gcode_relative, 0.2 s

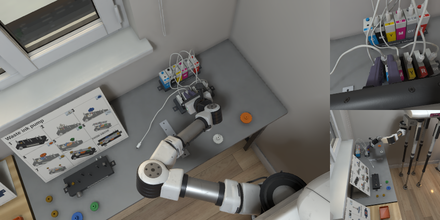R 769 -26 120, 79 1 -61, 2 -100 0, 11. Base. Camera 309 246 1245, 37 -12 -92, -49 -87 -8

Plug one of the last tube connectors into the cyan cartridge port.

G91 G1 X5.2 Y0.7 Z-8.4 A0.3 B-0.5 C-0.5 S0.0
